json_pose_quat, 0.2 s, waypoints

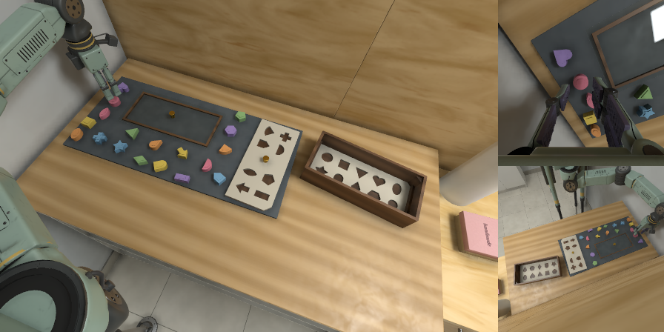R 740 362 74, 0 0 -100, -43 -90 0, 39. Base. Camera 313 -213 660, 48 12 -87, 33 -94 5
{"arm": {"position": [0.740, 0.362, 0.074], "rotation": [0.002, 0.975, -0.222, 0.000], "gripper": 0.039}, "base": [0.000, 0.000, 0.000]}

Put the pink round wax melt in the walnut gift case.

{"arm": {"position": [0.740, 0.363, 0.067], "rotation": [0.000, 0.973, -0.229, 0.001]}, "base": [-0.001, 0.000, 0.000]}
